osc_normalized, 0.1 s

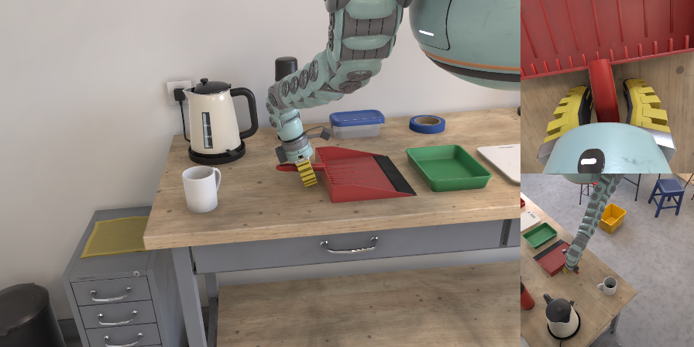R 284 -400 19, -31 1 -95, 0 100 1, 43. Camera 436 721 593, -2 -90 -44, -100 5 -7

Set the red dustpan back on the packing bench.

[0.000, -0.001, 0.020, 0.000, 0.000, 0.000, -0.92]
